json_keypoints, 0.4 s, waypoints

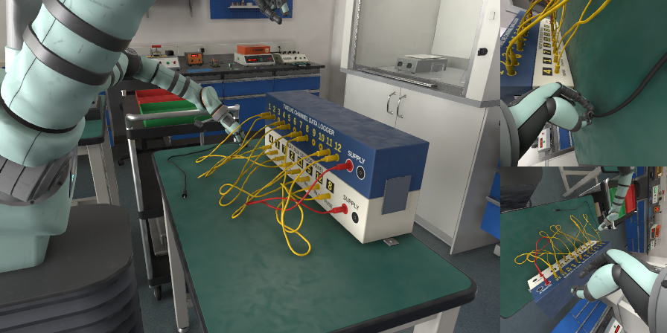R 502 -101 452, 45 -38 -81, 0 90 -43, 9, tips 13 24 104, 13 54 105, 6 37 62. L 610 453 17, 49 19 -85, -34 94 2, 0, tips 8 -33 103, 22 -46 105, 6 -37 54. Base. Camera 218 -733 458, 31 87 -39, 94 -34 -1
{"right": {"points": [447.5, -55.1, 548.7, 501.9, -113.9, 458.3, 501.9, -87.9, 445.9], "thumb": [12.8, 24.3, 104.4], "index": [12.8, 54.3, 105.2], "middle": [5.7, 37.1, 61.9]}, "left": {"points": [551.1, 430.4, 119.0, 606.7, 462.8, 17.2, 613.4, 444.0, 16.8], "thumb": [7.7, -32.7, 103.3], "index": [22.2, -45.9, 105.2], "middle": [5.5, -36.8, 54.3]}, "base": [0.0, 0.0, 0.000]}

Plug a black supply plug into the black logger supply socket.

{"right": {"points": [448.5, -52.6, 548.8, 503.0, -111.5, 458.4, 503.0, -85.6, 446.1], "thumb": [12.9, 23.8, 104.4], "index": [12.4, 54.4, 105.3], "middle": [5.7, 37.1, 62.1]}, "left": {"points": [547.3, 433.3, 150.6, 602.7, 464.7, 48.5, 609.1, 445.7, 48.1], "thumb": [18.0, -42.1, 100.6], "index": [15.4, -35.3, 100.6], "middle": [5.5, -37.8, 52.7]}, "base": [0.2, 0.0, 0.000]}
